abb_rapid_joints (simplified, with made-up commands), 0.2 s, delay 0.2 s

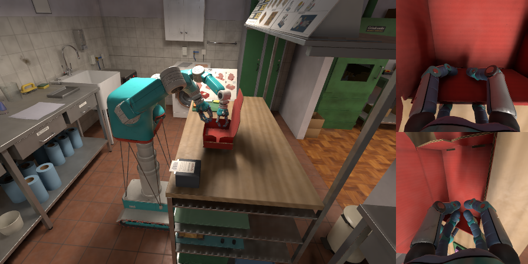R joints 128 39 -105 112 90 -62 -36, 460 -54 136, 49 -1 -87, -61 71 -35, 13, tips 0 -13 123, 14 0 123, 0 13 123, -14 0 124. L joints 103 33 -100 71 -63 66 -83, 549 79 31, 1 -14 -99, -70 -71 9, 11, tips 0 20 120, 20 0 120, 0 -5 121, -6 0 120. Torso joints 374. Base. Camera 479 -1111 688, -7 85 -52, 100 10 3
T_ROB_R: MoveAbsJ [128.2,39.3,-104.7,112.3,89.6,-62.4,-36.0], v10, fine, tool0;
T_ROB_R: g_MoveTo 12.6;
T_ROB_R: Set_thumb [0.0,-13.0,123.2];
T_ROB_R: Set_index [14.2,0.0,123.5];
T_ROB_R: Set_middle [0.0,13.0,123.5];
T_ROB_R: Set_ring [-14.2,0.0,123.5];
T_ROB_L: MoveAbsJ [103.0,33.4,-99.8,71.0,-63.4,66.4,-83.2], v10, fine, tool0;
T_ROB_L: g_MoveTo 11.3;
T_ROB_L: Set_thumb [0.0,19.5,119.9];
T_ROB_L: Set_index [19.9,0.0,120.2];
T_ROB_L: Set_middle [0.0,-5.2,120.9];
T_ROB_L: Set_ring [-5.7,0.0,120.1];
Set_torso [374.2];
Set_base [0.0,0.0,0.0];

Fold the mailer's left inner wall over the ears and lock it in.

T_ROB_R: MoveAbsJ [128.7,19.9,-101.2,95.2,94.9,-68.5,-35.1], v400, fine, tool0;
T_ROB_R: g_MoveTo 0.1;
T_ROB_R: Set_thumb [0.0,-4.9,123.3];
T_ROB_R: Set_index [4.8,0.0,123.7];
T_ROB_R: Set_middle [0.0,4.5,123.6];
T_ROB_R: Set_ring [-4.9,0.0,123.7];
T_ROB_L: MoveAbsJ [102.9,33.4,-99.8,71.0,-63.4,66.3,-83.3], v10, fine, tool0;
T_ROB_L: g_MoveTo 0.0;
T_ROB_L: Set_thumb [0.0,8.4,114.7];
T_ROB_L: Set_index [-3.1,0.0,107.2];
T_ROB_L: Set_middle [0.0,26.8,88.9];
T_ROB_L: Set_ring [22.2,0.0,96.0];
